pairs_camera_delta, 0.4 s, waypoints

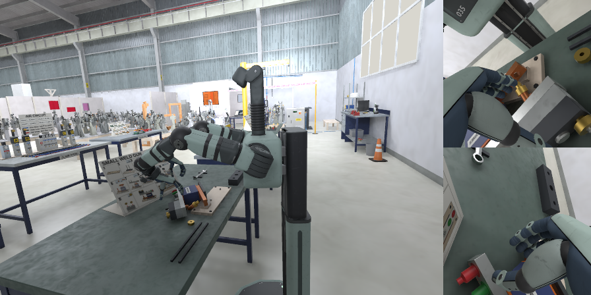R -263 161 1357, -1 99 14, 85 -7 53, 38, tips 12 14 105, 17 64 105, 3 65 105, -10 65 102. L -235 226 1086, 17 97 19, -96 21 -20, 81, tips 13 11 103, 18 -89 104, 3 -90 105, -10 -90 102. Base. Camera 518, -6 -98 -19

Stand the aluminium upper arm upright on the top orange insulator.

R: position x=+0 y=+44 z=-18 rotation rx=-0.4 ry=+16.6 rz=+2.4 grip=-1 thumb thumb_x=+0 thumb_y=+1 thumb_z=+0 index index_x=+0 index_y=+1 index_z=+0 middle middle_x=+0 middle_y=+1 middle_z=+0 ring ring_x=+0 ring_y=+0 ring_z=+0 | L: position x=+5 y=+18 z=+34 rotation rx=-0.5 ry=-1.7 rz=-1.0 thumb thumb_x=+0 thumb_y=+0 thumb_z=+0 index index_x=+0 index_y=+0 index_z=+0 middle middle_x=+0 middle_y=+0 middle_z=+0 ring ring_x=+0 ring_y=+0 ring_z=+0 | base forward=+0 left=+0 turn_left=+0.0
